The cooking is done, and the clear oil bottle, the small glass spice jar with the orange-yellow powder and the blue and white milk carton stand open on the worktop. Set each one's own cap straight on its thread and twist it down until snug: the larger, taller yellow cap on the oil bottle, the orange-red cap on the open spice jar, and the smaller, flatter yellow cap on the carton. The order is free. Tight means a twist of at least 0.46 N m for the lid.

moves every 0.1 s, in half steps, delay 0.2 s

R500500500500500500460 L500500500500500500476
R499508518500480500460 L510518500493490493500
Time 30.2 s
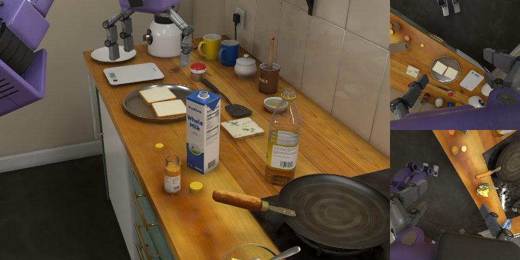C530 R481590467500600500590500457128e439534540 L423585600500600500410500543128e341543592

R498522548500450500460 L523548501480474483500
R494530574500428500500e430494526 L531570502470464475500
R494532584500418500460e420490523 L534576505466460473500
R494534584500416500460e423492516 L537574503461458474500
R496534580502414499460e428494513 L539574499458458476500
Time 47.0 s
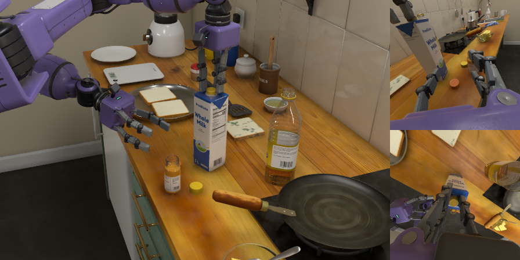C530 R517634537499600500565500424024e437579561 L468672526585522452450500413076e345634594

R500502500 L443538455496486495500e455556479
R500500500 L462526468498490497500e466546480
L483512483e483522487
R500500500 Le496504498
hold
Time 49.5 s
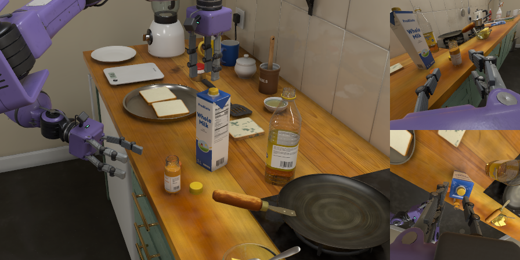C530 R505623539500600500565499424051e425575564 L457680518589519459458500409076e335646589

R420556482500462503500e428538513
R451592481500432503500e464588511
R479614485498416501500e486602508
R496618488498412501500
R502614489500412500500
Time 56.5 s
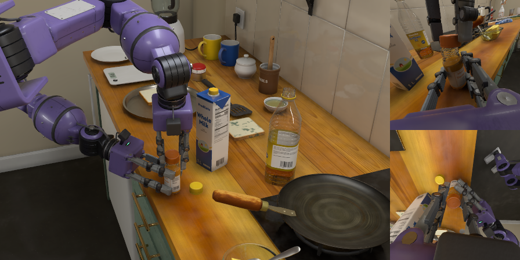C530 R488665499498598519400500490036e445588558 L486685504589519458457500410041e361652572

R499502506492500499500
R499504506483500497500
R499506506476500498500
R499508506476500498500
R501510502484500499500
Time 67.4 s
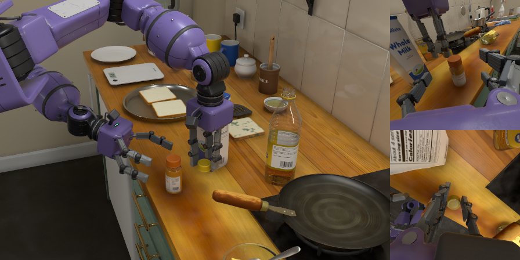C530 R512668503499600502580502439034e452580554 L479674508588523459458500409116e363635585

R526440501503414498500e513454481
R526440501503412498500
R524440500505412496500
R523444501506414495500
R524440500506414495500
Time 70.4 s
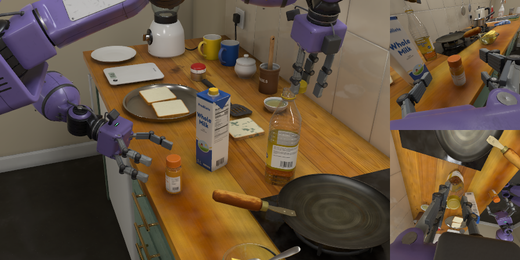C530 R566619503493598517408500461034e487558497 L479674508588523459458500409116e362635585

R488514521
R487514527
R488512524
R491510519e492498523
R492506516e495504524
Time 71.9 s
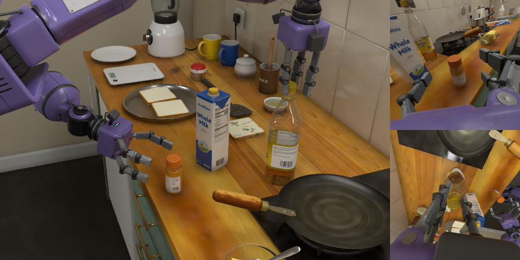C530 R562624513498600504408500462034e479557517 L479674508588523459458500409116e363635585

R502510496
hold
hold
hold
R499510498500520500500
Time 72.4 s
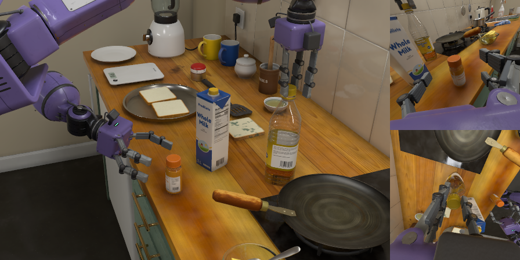C530 R562625513500600500408500462034e478558518 L479674508588523459458500409116e363635585

R496514498500544500500
R493514497500568500500
R492514499500586500500
R491514501500596500500
R492514503500598500500
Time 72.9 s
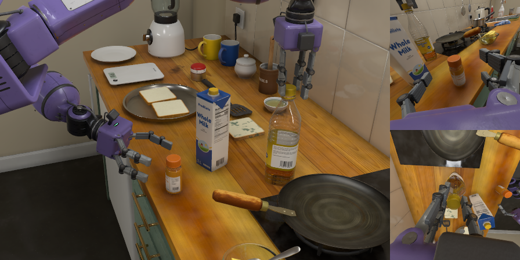C530 R561625512500600500400500499034e477559521 L479674508588522459458500409116e363635585

R491514504500598500500
R492514506500594500500
R496514505500572500500
R501514504498546501500
R500514503498534501500
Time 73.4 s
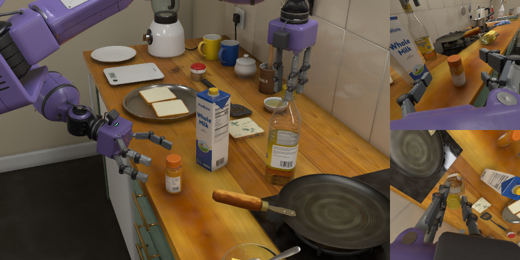C530 R558625514500600501435500576034e475561526 L479674508588522459458500409116e363635585

R500514503500534500500
R501514504498534501500
R501514504498538501500
R502514506500560500500
R501514509498584501500
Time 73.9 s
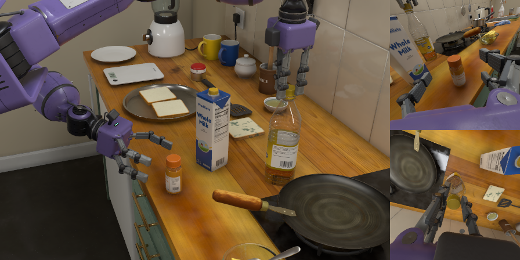C530 R558625515500600500464500593034e474563527 L479673508588522459458500409116e363635585

R504514509500596503500e501518504
R504514509501594502500e501514504
R505514506498570501500e501514504
R505514504498546501500
R506514501501536502500
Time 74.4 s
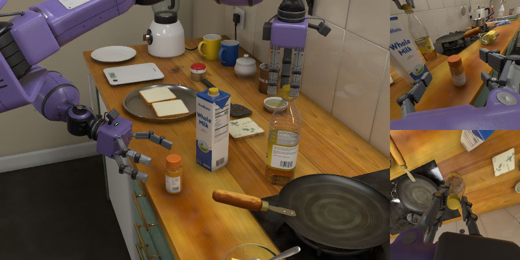C530 R558625517501600500538499592034e474566529 L479673508588522459458500409116e362635585

R506514501501534502500
R506514501501534502500
R506514501501538502500
R510514503501560502500
R511514505501584502500
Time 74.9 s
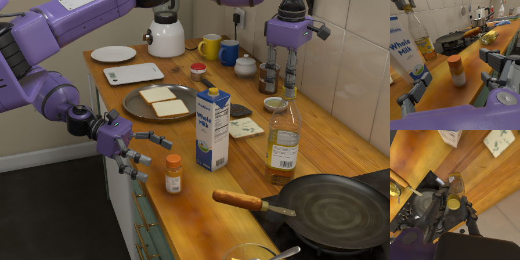C530 R558625518501600500567499574034e475567529 L479673508588522459458500409116e363635585

R512514503501596502500
R513512501501594502500
R513508498501582502500
R510502497501564502500
R506502498500536500500
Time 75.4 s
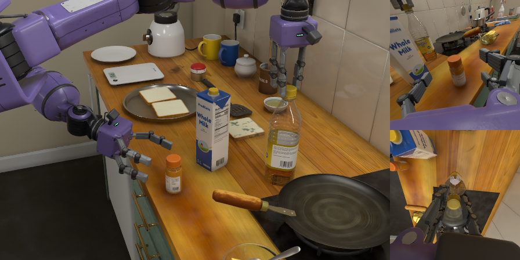C530 R561626519501600500600499506034e477571527 L479674508588523459458500409116e363635585

R502502499500512500500
hold
hold
hold
hold
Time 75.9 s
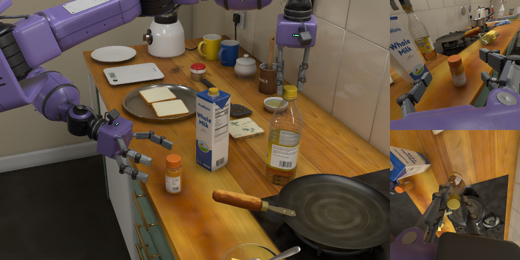C530 R562626519501600500599499484034e478571526 L479673508588523459458500409116e363634585

R500490500
R496476498
R485466493
R468466486
R445476476500502500500
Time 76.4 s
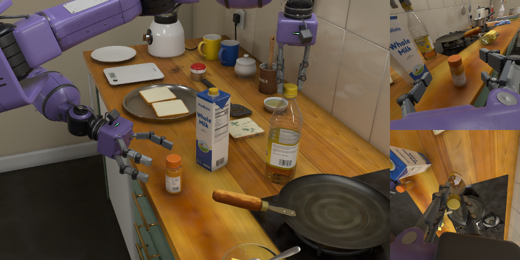C530 R561622518500600500599500484034e477569527 L479674508588523459458500409116e363634585

R429488467498504501500
R421496463e446478549
R419500463497504502500e447478543
R417498461498504501500
R417498461498504501500 L503494498
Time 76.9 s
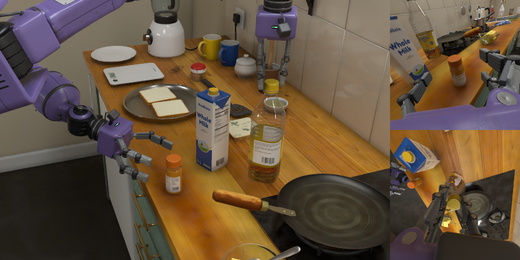C530 R542619510501600501598499481034e463562540 L479674508588523459458500409116e363635585

R417498461 L520462490502502503500
R423498462498504504500 L537432483504504509500
R433498465 L545424480505502514500
R440500469498502501500 L545432480505500514500
R452498478498502501500 L537442483504498509500
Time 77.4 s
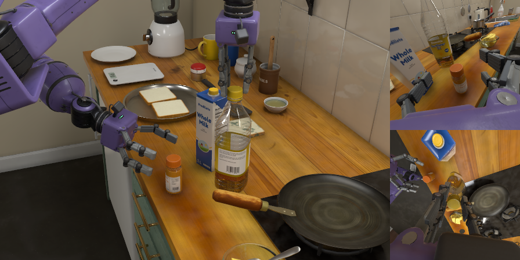C530 R522619501501600501598499478034e451559548 L484663505587527458456500410116e375615585

R464498484 L532456486505498506500
R481498491 L543482481
L560504474
L566516469
R500500500 L565516470
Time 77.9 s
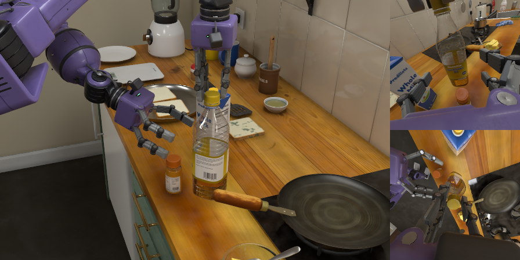C530 R512619496500600500597500477034e447558550 L498653499585534460457500410116e388599576

L551512475
L537508483
L520504493
L506502498
hold
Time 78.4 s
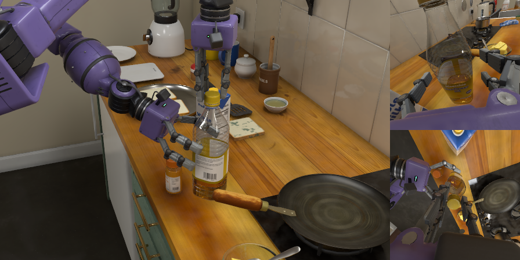C530 R512619496500600500597500477034e447558550 L510656493585534460457500410116e395603565

L499500498500500500460
L499500498500500500460
L500500500500500500460
hold
L498500501500500500460
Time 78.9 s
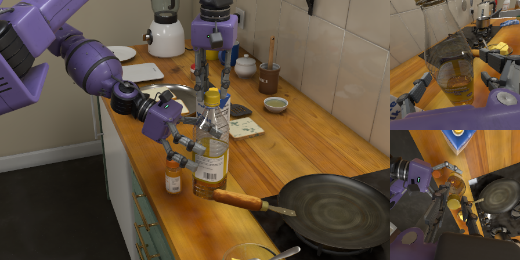C530 R512619496500600500597500477034e447558550 L511656493585534460457500410112e396603564

hold
hold
hold
hold
hold
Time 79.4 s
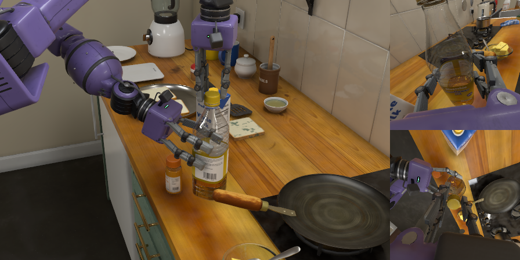C530 R512619496500600500597500477034e447558550 L510656493585534460457500410076e395603565

hold
L500500500500500500496
hold
hold
hold
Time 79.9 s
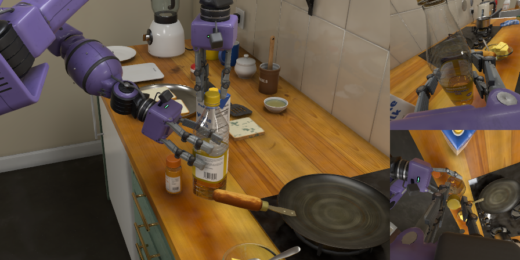C530 R512619496500600500597500477034e447558550 L511656493585534460457500410074e395603565

hold
R499496498
hold
hold
hold
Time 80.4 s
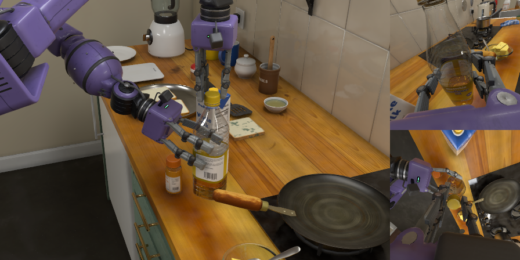C530 R512619496500600500597500477034e447558550 L511656493585534460457500410074e395603565

R502496499500522500500
R503496498500546500500
R506496498500564500500e510516500
R506498495500574500500
R505498494500576500500
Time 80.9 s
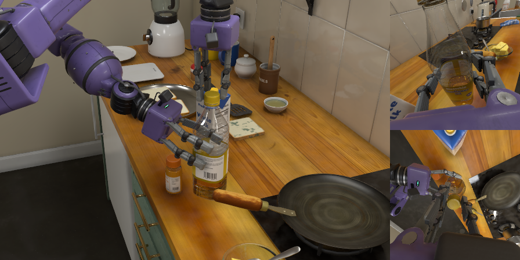C530 R513619496501600500586500449034e449561550 L511656493585534460457500410074e395603565

R505498494500574500500
R504496495498566501500
R504496495500556500500
R502496496500548500500
R501496494500540500500e506504498
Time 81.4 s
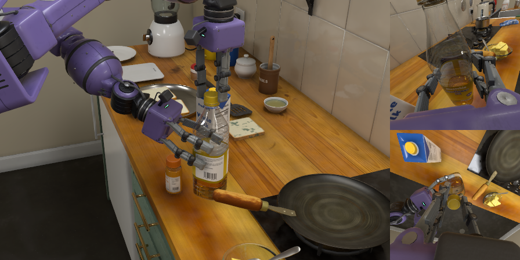C530 R515619494500600499543499410034e452567550 L510656493584534459456500410074e395603565

R499498496500530500500
R500496497500520500500
R499496498500514500500
R499498498500514500500
R499498498500514500500
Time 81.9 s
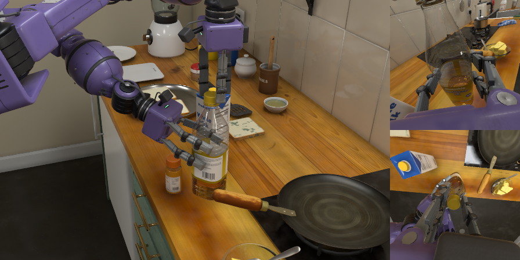C530 R515619494500600499520500402034e453568550 L510656493584534458455500411074e395603565

R500496497500514500500
hold
hold
hold
L501500502498494501540
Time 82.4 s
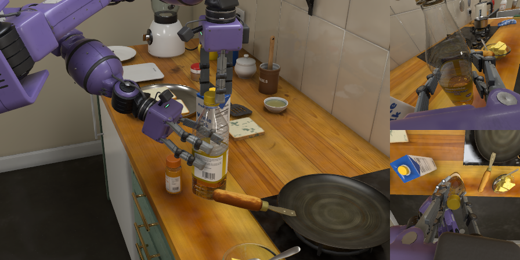C530 R515619493500600500514500401034e454569550 L510656493584534458455501411074e395603565

L501500502498494501540
L501500502498494501540
L500500500498494501540
R497498500500504500500 L499500498500496500538
hold
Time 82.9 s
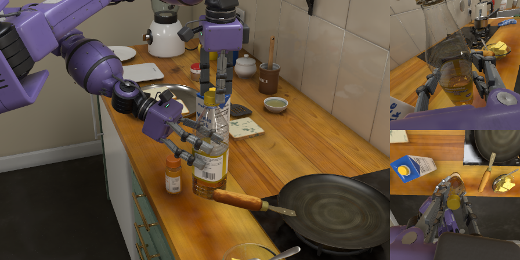C530 R515619493500600500512500401034e454569550 L511656494584534459456500410083e395603565

hold
hold
L496500501
L472494513
R504498502 L444486526
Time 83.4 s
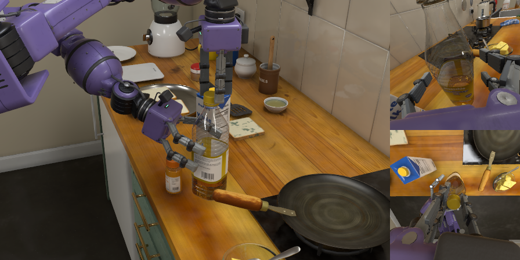C530 R515619493500600500511500401034e453569550 L510656493585534460457500410116e395602565

R518496511 L424480538
R537498520 L411476545
R560498531500494500500 L408474550
R576498536502490499500 L410474550
R584498540500488497500 L423474544
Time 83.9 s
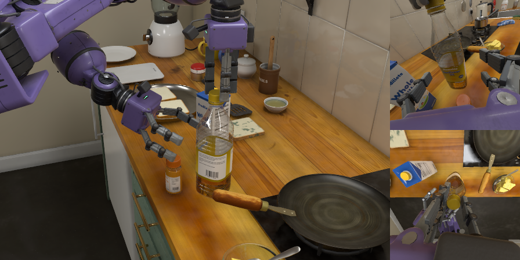C530 R521619496499600500512500401034e457570548 L492652502585534460457500410116e382596582

R585498542500486497500 L435476537
R586498544500486497500 L450482529
R588498543502486499500 L464486521
R587500541502484499500 L481492511
R584500540502486496500
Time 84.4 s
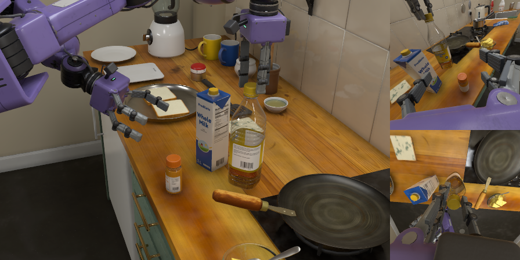C530 R544619507499600499524499403034e469571537 L474646513585534460457500410116e368590594

R570504535502490496500
R554510527503494498500
R535518517503496498500
R516526508
R504524502 L498500501
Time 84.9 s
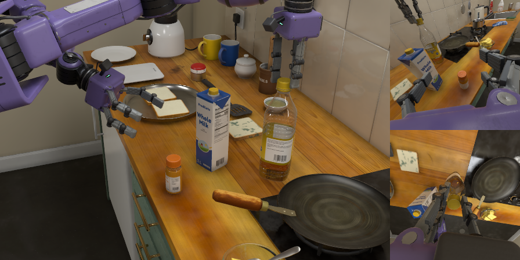C530 R563621517500600500533500406034e480573524 L473645514585534460457500410116e367589594

R500518500
hold
L499500498
R500500500
R500500500498500501500
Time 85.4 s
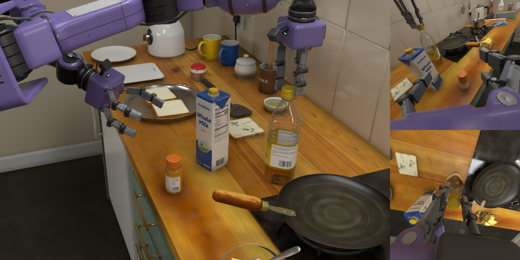C530 R564626517501600500533500406034e480576524 L473645514585534460457500410116e367590594

hold
hold
R499502498500500500519
hold
hold
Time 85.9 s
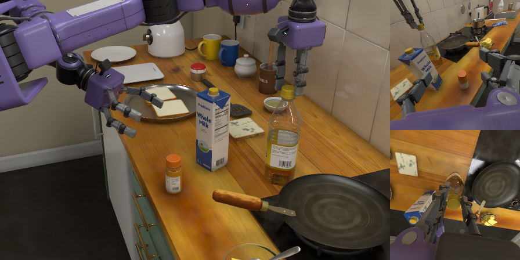C530 R564626517501600500533500406034e480576524 L473645514585534460457500410116e367590594

hold
hold
hold
R498496501
R497474500
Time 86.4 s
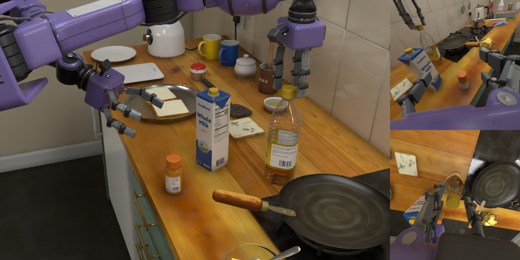C530 R564626517500600500534500406053e480576524 L473645514585534460457500410116e367590594

R492448499
R475434493
R457430489
R452440488
R455454489
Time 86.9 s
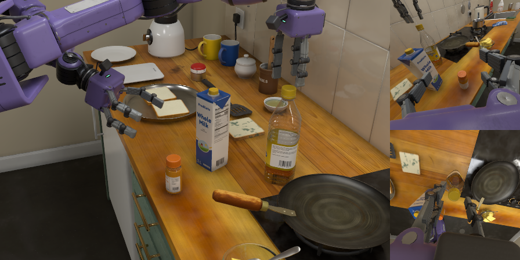C530 R560615516501600500534500406053e476568527 L473645514585534460457500410116e367590594

R463468490
R471478491
R482488496
hold
hold
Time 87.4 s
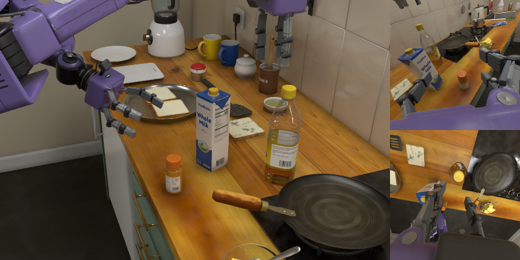C530 R550604513501600500533500406053e470563533 L473645514585534460457500410116e367590594

hold
hold
hold
hold
hold
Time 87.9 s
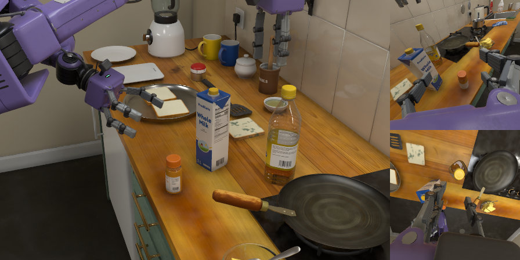C530 R549604513500600500534500406053e470563533 L473645514585534460457500410116e367590594

hold
hold
hold
hold
hold
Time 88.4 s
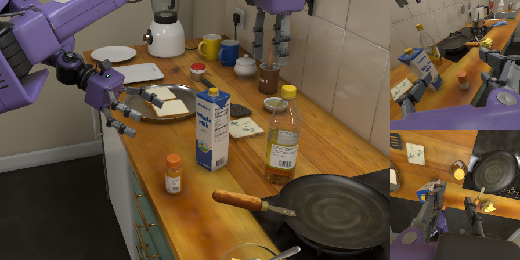C530 R549604513500600500534500406053e470563533 L473645514585534460457500410116e367590594

hold
hold
hold
hold
hold
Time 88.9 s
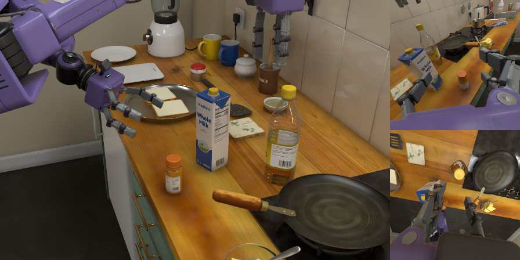C530 R549604513500600500534500406053e470563533 L473645514585534460457500410116e367590594

done
